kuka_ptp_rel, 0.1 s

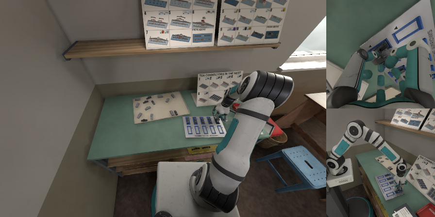R joints 28 37 99 0 44 -120, 550 -255 62, -1 0 -100, -4 100 0, 18, tips 0 -19 148, 25 -8 108, 7 13 147, -8 13 146, -25 -9 108. Torso joints 652. Base. Camera 20 186 794, 64 1 -77, 1 -100 0

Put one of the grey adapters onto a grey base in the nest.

PTP_REL {A1 0.20, A2 0.07, A3 0.02, A4 0.00, A5 -0.09, A6 -0.20}
GRIP(2.4)
